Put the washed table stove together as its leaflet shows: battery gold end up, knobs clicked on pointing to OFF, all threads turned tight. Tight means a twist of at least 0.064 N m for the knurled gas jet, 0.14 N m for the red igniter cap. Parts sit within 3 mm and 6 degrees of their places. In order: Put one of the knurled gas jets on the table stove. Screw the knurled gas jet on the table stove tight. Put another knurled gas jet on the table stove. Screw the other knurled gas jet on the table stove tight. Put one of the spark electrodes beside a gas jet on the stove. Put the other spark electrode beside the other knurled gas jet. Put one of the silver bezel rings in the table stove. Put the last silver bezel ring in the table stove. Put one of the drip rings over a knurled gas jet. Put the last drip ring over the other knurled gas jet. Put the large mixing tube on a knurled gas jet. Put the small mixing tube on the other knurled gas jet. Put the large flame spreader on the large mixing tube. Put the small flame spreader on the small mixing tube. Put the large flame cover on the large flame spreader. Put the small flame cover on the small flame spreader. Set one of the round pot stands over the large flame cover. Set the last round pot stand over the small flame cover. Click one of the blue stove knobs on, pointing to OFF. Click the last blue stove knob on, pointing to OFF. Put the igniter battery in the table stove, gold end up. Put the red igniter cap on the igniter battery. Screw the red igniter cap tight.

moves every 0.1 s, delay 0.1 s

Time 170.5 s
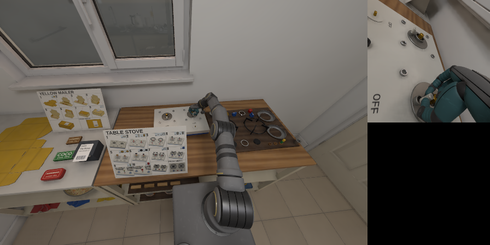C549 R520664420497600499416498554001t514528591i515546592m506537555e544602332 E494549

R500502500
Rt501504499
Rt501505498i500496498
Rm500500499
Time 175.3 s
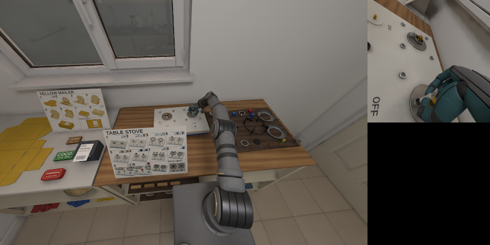C549 R520662419497600499416498554001t514528591i516546592m505537556e544599332 E494549

hold
R501499500502500501500
R500500499503500501500
R500500499504500501500
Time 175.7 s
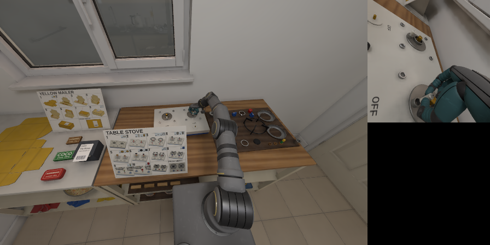C549 R520662419496600501416496553001t514528591i516546592m505537556e544598331 E494549

R500500499504500501500
R500499499504500501500
R500500499505500501500
R501499500505500502500
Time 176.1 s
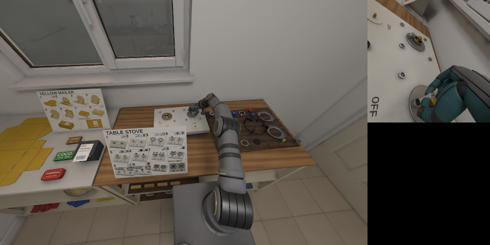C549 R519662419495600506416493553001t514528591i516546592m505537556e546595330 E494549

R501500500506500502500e503491498
R500499500505500502500
R500500499505500501500
R500500499505500501500
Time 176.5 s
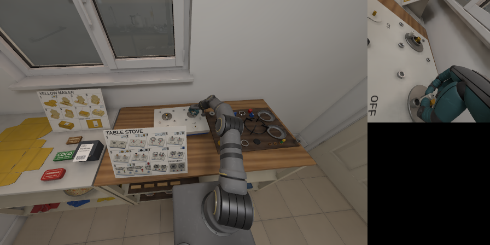C549 R520662419493599512416488553001t514528591i516546592m505537556e547591329 E494549

R501500499506500502500
R501500499506500502500
R500500499506500502500
R501499500505500501500
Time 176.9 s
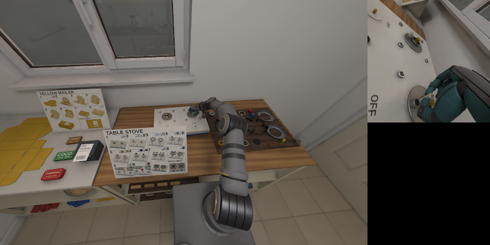C549 R520662419491598519416483552001t514528591i516546592m505537556e550589328 E494549

R500500500505500502500
R501501500
R500503500503500501500
R500503500
